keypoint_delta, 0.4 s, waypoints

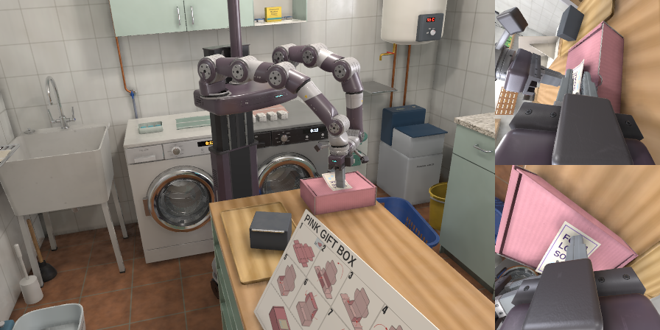R 304 658 1315, 6 100 -5, -54 -1 -84, 0. L 293 638 1414, -56 31 -77, -8 90 42, 18. Base. Camera 746, -2 39 92, 100 6 0

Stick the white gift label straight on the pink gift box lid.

R498486512500500500500500500 L545449548499499501500499501 B500500500
